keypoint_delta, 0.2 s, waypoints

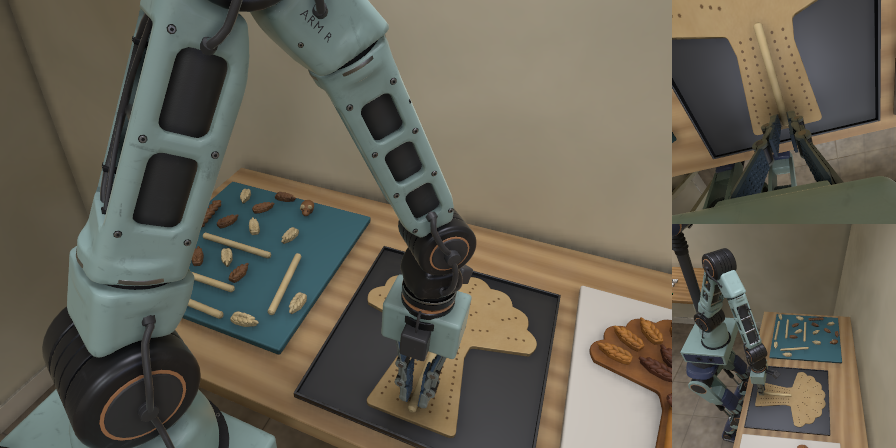R 107 625 440, 1 100 1, 91 0 -42, 15. Base. Camera 674, -1 60 80, 100 1 0

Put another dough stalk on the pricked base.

R494481504496500503505500498 B500500500
